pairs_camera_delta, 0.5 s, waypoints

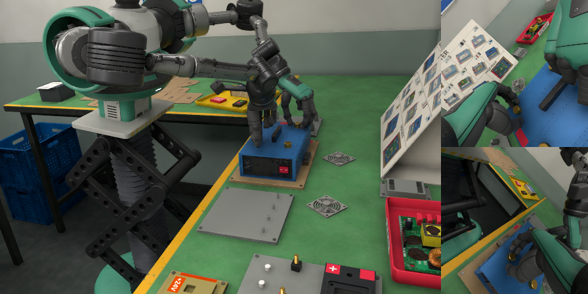R 96 -21 1013, 8 91 40, 5 -40 92, 26, tips 15 26 124, 24 67 125, 6 67 125, -10 40 66, -22 39 59. L 220 -71 1106, 9 90 42, -79 -19 58, 27, tips 15 -26 124, 24 -67 125, 6 -68 125, -10 -40 66, -21 -39 60. Base. Camera 492, -8 -91 -41

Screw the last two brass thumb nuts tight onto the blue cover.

R: position x=+0 y=-1 z=+1 rotation rx=-2.7 ry=-32.5 rz=-14.5 grip=+1 thumb thumb_x=+0 thumb_y=+0 thumb_z=+0 middle middle_x=+0 middle_y=+0 middle_z=+0 ring ring_x=+0 ring_y=+1 ring_z=+0 little little_x=+0 little_y=+0 little_z=+0 | L: position x=+0 y=+0 z=-1 rotation rx=-3.6 ry=-31.8 rz=-15.1 grip=+1 thumb thumb_x=+0 thumb_y=+0 thumb_z=+0 index index_x=+0 index_y=-1 index_z=+0 middle middle_x=+0 middle_y=+0 middle_z=+0 ring ring_x=+0 ring_y=+0 ring_z=+0 little little_x=+0 little_y=+0 little_z=+0 | base forward=+0 left=+0 turn_left=+0.0
